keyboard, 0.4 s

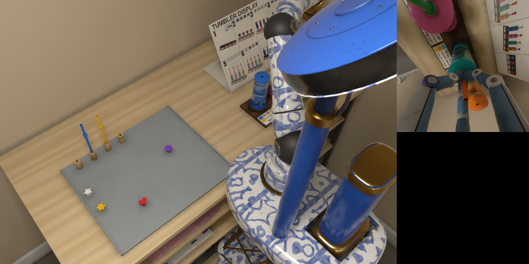R 392 1034 1232, 1 100 5, 21 -5 98, 1, tips 0 -8 145, 9 5 145, -7 4 146. Base. Camera 2084, -1 79 62, 100 2 0

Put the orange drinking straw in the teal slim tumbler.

> r10 x1 thumb 0 -14 10 index 19 11 17 middle -19 11 18
